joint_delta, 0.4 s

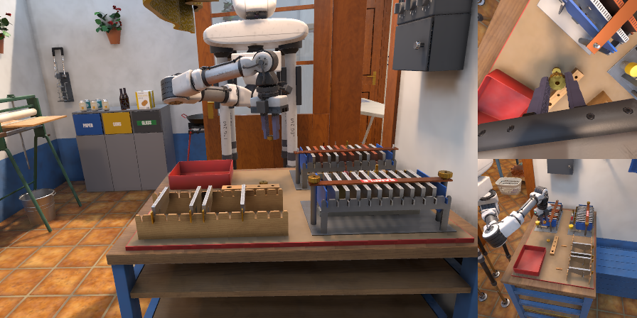R joints 60 97 -70 128 109 -98 -73, 594 39 173, 0 5 -100, 60 80 5, 25. Torso joints 681. Base. Camera 1578 -3 391, -96 -6 -29, -5 100 -5

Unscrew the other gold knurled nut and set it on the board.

R629512410530448557722475 B500500500
